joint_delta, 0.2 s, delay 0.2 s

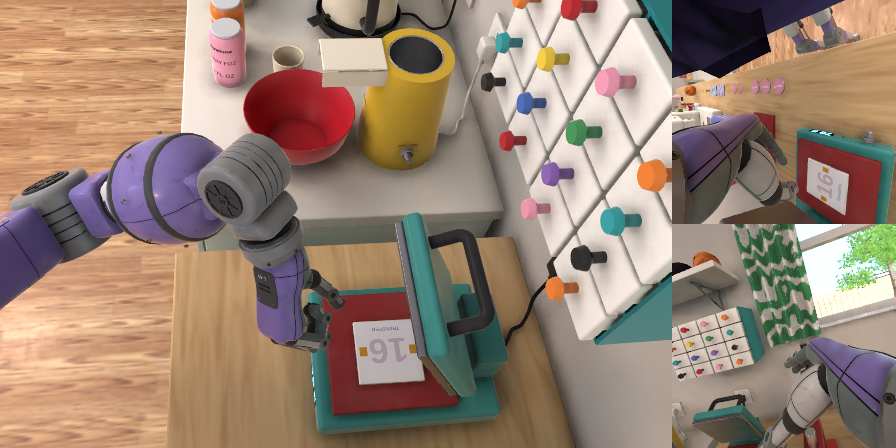R joints 110 36 -61 141 -144 87 -56, 436 35 377, 41 74 -53, 90 -27 33, 96, tips 15 -12 123, 21 106 124, 4 106 125, -13 107 122. L joints 62 56 -12 107 -95 97 75, 502 302 182, 70 5 -71, 40 80 45, 14, tips 15 -27 124, 15 -67 125, 7 -43 75, -10 -40 66. Torso joints 462. Camera 432 19 838, 12 53 -84, 99 -10 8

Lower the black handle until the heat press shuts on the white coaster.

L485494609492560420813501t500500500i500500500m500500500r500500500
